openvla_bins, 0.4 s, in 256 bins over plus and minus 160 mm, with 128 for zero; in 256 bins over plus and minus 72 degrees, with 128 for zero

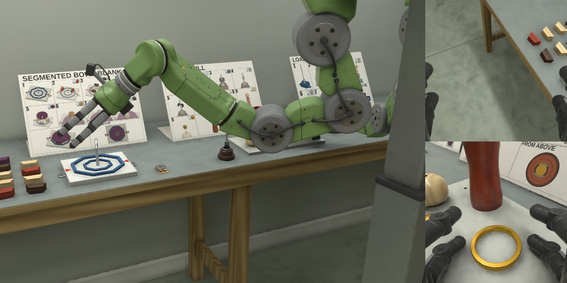R 275 -39 1800, -94 16 31, 25 -33 91, 70, tips 18 -43 146, 18 43 147, -18 43 146, -18 -43 146. L -316 -34 1096, -75 61 24, 3 -34 94, 126, tips 18 74 147, 18 -74 147, -18 -74 147, -18 74 147. Base. Camera 603, 2 -94 -34

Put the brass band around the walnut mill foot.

128 129 128 128 128 128 122 128 132 128 128 124 128 128 124 128 128 132 128 128 128 128 128 128 128 255 128 128 128 128 128 128 128 128 128 128 128 128 128 128 128
